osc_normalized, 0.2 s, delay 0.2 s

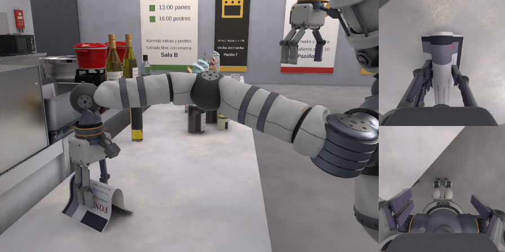R 281 10 343, 0 0 -100, 0 -100 0, 120. L 447 550 50, 1 -1 -100, 31 -95 1, 42. Camera -243 794 420, 77 -58 -28, -60 -80 0

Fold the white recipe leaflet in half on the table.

[0.000, 0.000, 0.000, 0.000, 0.000, 0.000, -1.00, -0.020, -0.069, 0.022, -0.115, -0.043, 0.023, 0.51]
